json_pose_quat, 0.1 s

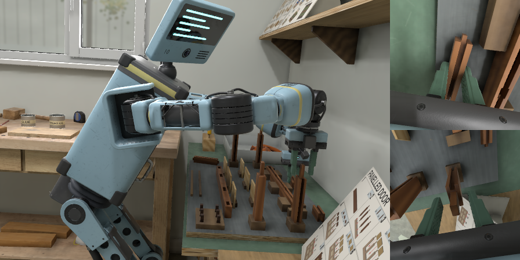R 562 -278 206, 0 0 -100, 100 1 0, 41. L 660 129 43, 0 0 -100, -99 10 0, 21. Base. Camera 226 -1318 504, 1 98 -18, 100 0 6
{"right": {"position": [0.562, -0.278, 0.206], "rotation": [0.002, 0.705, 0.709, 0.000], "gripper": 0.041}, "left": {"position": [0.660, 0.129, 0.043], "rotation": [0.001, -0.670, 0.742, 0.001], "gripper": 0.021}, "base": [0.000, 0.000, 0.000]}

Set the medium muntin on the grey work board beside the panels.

{"right": {"rotation": [0.001, 0.705, 0.709, 0.000]}, "left": {"position": [0.658, 0.126, 0.068], "rotation": [0.001, -0.671, 0.742, 0.000], "gripper": 0.000}}
